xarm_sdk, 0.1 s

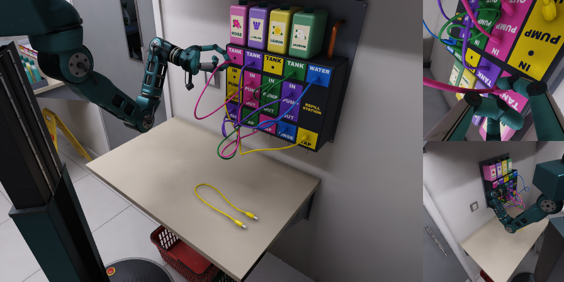R 543 171 1357, 98 -12 -13, 13 98 12, 23, tips 0 29 106, 13 8 150, -13 7 150. Base. Camera 338 -815 1713, 12 82 -56, 99 -16 -2
arm.set_servo_cartesian([542.9, 171.3, 1356.9, 137.3, 79.9, 130.0])
arm.set_gripper_position(132)
arm.move_thumb(0.0, 29.4, 106.4)
arm.move_index(13.1, 7.6, 149.9)
arm.move_middle(-12.8, 7.4, 149.5)
base.move(0.0, 0.0, 0.0)

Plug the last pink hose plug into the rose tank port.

arm.set_servo_cartesian([548.7, 177.3, 1357.6, 147.3, 79.6, 138.9])
arm.set_gripper_position(47)
arm.move_thumb(0.0, 29.4, 105.6)
arm.move_index(-8.6, -5.3, 134.4)
arm.move_middle(8.3, -5.1, 134.4)
base.move(-0.1, 0.0, 0.0)
